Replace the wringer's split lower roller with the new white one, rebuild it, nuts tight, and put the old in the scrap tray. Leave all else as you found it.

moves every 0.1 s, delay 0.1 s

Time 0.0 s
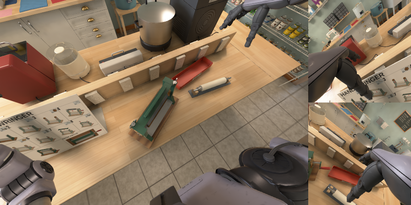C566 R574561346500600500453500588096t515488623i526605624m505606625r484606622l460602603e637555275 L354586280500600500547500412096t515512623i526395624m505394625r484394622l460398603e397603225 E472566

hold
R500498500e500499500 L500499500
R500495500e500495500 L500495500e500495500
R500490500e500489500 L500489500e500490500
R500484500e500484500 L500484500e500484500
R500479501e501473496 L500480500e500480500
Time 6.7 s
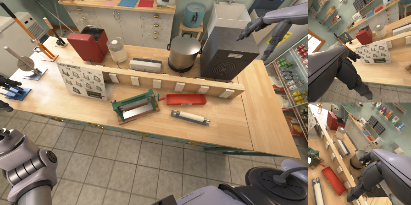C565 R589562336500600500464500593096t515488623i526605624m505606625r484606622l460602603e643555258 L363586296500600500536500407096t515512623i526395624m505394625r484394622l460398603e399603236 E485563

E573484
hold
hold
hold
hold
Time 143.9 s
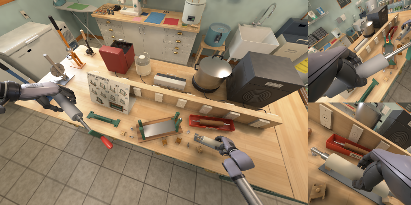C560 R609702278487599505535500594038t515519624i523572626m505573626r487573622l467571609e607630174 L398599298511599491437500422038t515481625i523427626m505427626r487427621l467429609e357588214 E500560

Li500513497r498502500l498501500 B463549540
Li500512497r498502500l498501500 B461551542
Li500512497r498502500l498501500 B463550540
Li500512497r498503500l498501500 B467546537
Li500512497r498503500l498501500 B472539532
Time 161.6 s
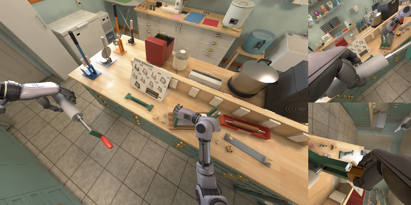C560 R545660329499558582400502498029t515525624i522568625m505569625r488564622l469563609e561652217 L405597305511599491435500424038t515481625i523428626m505427626r487427622l467429609e362585223 E500560

R500505501 Lt502475494i501513498m500509497r498502500
R499506500 Li500513497r498502500
R499506500 Li500513497r498502500
R500504500 Lt502476494i501513497r498502500
Li501512497m500508497r498502500
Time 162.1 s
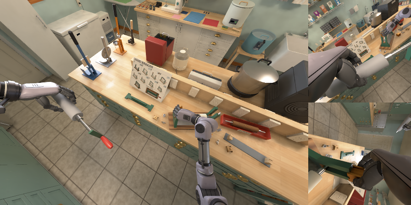C560 R545663329499558582400502498029t515525624i522568625m505569625r488564622l469563609e561652216 L405597305511599491435500424038t515481625i523428626m505427626r487427622l467429609e362585223 E500560

R500500500 Li501512497r498503499
Li501512497r498503499
Li500513497r498503499
R500503501 Lt502475493i500513497m500509497r498502500
R499512501 Li500513497r498502500
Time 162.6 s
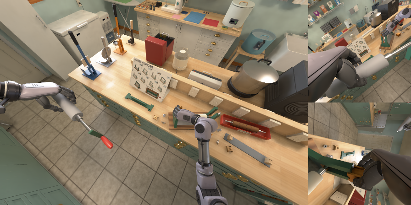C560 R546664330499558582400503498029t515525624i522568625m505569625r488564622l469563609e561652216 L405597305511599491435500424038t515481625i523428626m505427626r487427621l467429609e362585223 E500560

R499521500 Li500513497r498502500
R499527500 Li500513497r498503500
R500529500501500500500 Li500513497r498503500
R500529500 Lt502474493i500513497r498503500
R499527500 Li500513497r498503499
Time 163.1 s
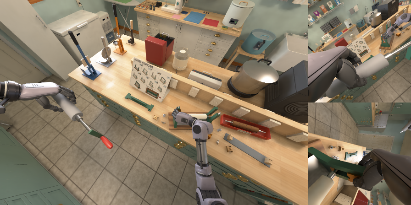C560 R545678329499557582400502498029t516525624i522568625m505569625r488564622l469563609e561653213 L405597305511599491435500424038t515480624i523428626m505427626r487427622l467429609e362585223 E500560

R499522501 Li500513497r498503499
R499516500 Li500513497r498503499l499501500
R500511500t501519495m500495499r500497499 Li500513497r498502500l499501500
R500508500 Li500513497r498502500l499501500
R500506501 Li500513497r498502500l499501500
